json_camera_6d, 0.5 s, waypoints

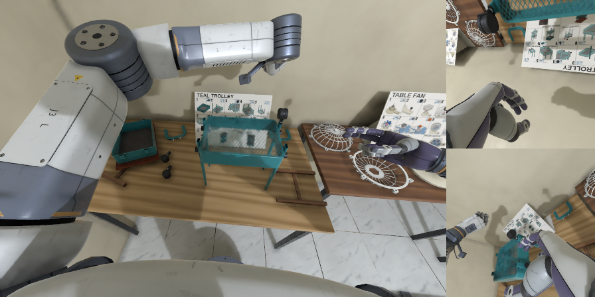R 359 -22 386, -100 -6 5, 8 -49 87, 79, tips 15 0 124, 24 93 125, 6 94 126, -10 40 66, -22 39 60. L 127 -317 506, -26 -73 63, -64 -36 -68, 17, tips 15 -31 124, 24 -63 126, 6 -62 125, -10 -40 66, -22 -39 59. Base. Head 5 49. Camera 678, 0 -65 -76
{"right": {"position": [0.359, -0.022, 0.386], "rotation": [0.030, -0.871, -0.491, 0.075, -0.488, 0.870], "gripper": 0.079, "thumb": [0.015, 0.000, 0.124], "index": [0.024, 0.093, 0.125], "middle": [0.006, 0.094, 0.126], "ring": [-0.010, 0.040, 0.066], "little": [-0.022, 0.039, 0.060]}, "left": {"position": [0.127, -0.317, 0.506], "rotation": [-0.723, 0.580, 0.375, -0.640, -0.358, -0.680], "gripper": 0.017, "thumb": [0.015, -0.031, 0.124], "index": [0.024, -0.063, 0.126], "middle": [0.006, -0.062, 0.125], "ring": [-0.010, -0.040, 0.066], "little": [-0.022, -0.039, 0.059]}, "base": [0.000, 0.000, 0.000], "head": [0.082, 0.859]}

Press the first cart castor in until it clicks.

{"right": {"position": [0.359, -0.022, 0.386], "rotation": [0.029, -0.871, -0.491, 0.075, -0.488, 0.870], "gripper": 0.079, "thumb": [0.015, -0.001, 0.124], "index": [0.024, 0.094, 0.125], "middle": [0.006, 0.094, 0.126], "ring": [-0.010, 0.040, 0.066], "little": [-0.021, 0.039, 0.060]}, "left": {"position": [0.121, -0.297, 0.504], "rotation": [-0.259, 0.906, 0.334, -0.821, -0.025, -0.570], "gripper": 0.017, "thumb": [0.015, -0.030, 0.124], "index": [0.024, -0.064, 0.126], "middle": [0.006, -0.063, 0.125], "ring": [-0.010, -0.040, 0.066], "little": [-0.022, -0.039, 0.060]}, "base": [0.000, 0.000, 0.000], "head": [0.083, 0.859]}
